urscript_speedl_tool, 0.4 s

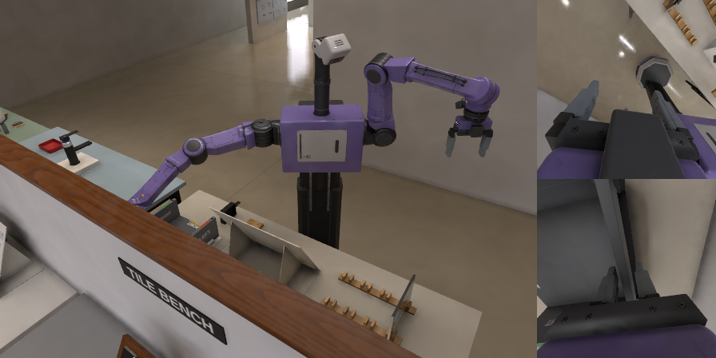R -574 1071 1112, 0 100 0, -58 0 -81, 32. L 611 658 1068, 0 100 0, -100 0 10, 94. Base. Camera 1157, -4 56 83, 100 6 0

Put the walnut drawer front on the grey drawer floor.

speedl(in_tool([0.045, -0.033, -0.147, 0.00, 0.00, 0.45]), a=5) # right
rq_move(168) # right
speedl(in_tool([0.000, 0.000, 0.000, 0.00, 0.00, 0.00]), a=5) # left
rq_move(0) # left
set_base([0.000, 0.000, 0.000])
